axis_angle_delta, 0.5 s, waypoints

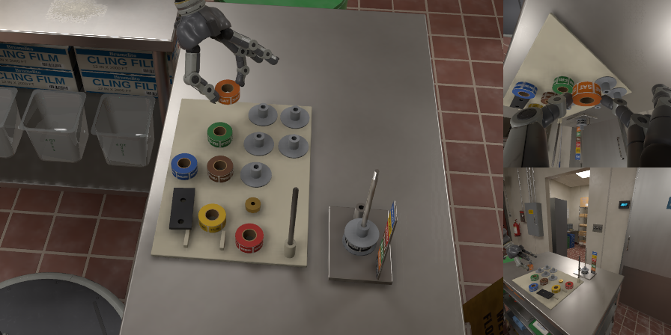R 623 104 94, 19 -51 -84, 96 26 6, 48, tips 0 -37 176, 30 114 165, 0 34 178, -30 114 165. Base. Camera 233 -884 1137, 26 57 -78, 91 -41 1

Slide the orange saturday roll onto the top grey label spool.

position: 0.0 -0.2 0.6; rotation: -0.93 0.33 0.15 0.2; gripper: 3.3; thumb: 0.0 0.8 -0.2; index: 0.0 -1.6 1.0; middle: 0.0 -1.2 -0.3; ring: 0.0 -1.5 0.9
base: 0.0 0.0 0.0
